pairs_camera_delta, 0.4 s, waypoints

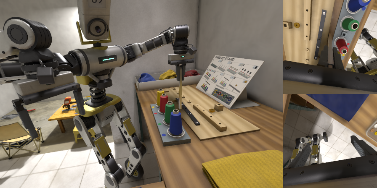R -216 70 353, 9 93 35, -61 33 -72, 110. L 195 -80 662, 9 93 35, -99 12 -6, 12. Base. Camera 1208, -9 -93 -35

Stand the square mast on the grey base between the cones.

R: position x=+0 y=+0 z=+0 | L: position x=-74 y=+12 z=-6 rotation rx=+0.3 ry=+1.1 rz=+0.5 grip=-11 | base forward=+0 left=+0 turn_left=+0.0
